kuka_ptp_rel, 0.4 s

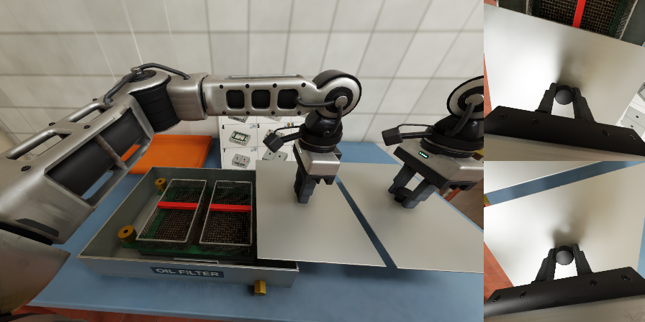R joints 125 42 -125 95 -65 78 117, 470 -228 136, 0 1 -100, 96 27 0, 31. L joints 101 12 -89 91 -78 93 5, 411 -16 137, -1 1 -100, 96 27 0, 31. Torso joints 416. Base. Head 19 36. Camera 124 28 405, 77 26 -58, 32 -95 0

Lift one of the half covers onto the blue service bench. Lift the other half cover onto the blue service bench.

R: PTP_REL {A1 -3.93, A2 7.18, A3 1.93, A4 -10.21, A5 -4.19, A6 4.84, A7 -13.94}
R: GRIP(0.0)
L: PTP_REL {A1 -0.63, A2 -17.93, A3 -0.55, A4 -23.40, A5 -0.91, A6 0.33, A7 -5.51}
L: GRIP(0.0)
